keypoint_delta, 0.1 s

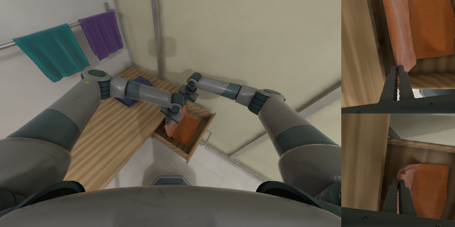R 93 670 555, -17 98 12, 80 21 -56, 5. L -18 671 397, -17 98 12, 80 21 -56, 5. Base. Head 0 54. Camera 1483, 0 82 58, 100 0 0

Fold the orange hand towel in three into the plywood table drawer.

R506500496501499499493498505 L506499496501501499494499504 B500500500 E500500
